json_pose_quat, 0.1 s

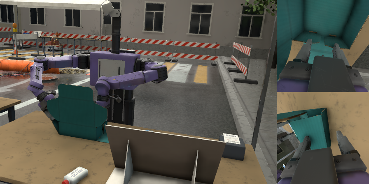R 531 -175 868, 0 68 -74, 0 -74 -68, 76. L 518 103 872, 1 0 -100, -100 1 -1, 62. Base. Camera 1731 596 1388, -94 -23 -25, -25 97 6
{"right": {"position": [0.531, -0.175, 0.868], "rotation": [0.364, -0.931, -0.001, -0.001], "gripper": 0.076}, "left": {"position": [0.518, 0.103, 0.872], "rotation": [0.003, -0.705, 0.709, -0.004], "gripper": 0.062}, "base": [0.000, 0.000, 0.000]}

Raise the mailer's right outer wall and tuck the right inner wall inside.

{"right": {"position": [0.534, -0.141, 0.870], "rotation": [0.350, -0.937, -0.007, -0.010], "gripper": 0.059}, "left": {"position": [0.517, 0.103, 0.860], "rotation": [0.000, -0.705, 0.709, -0.001], "gripper": 0.064}}
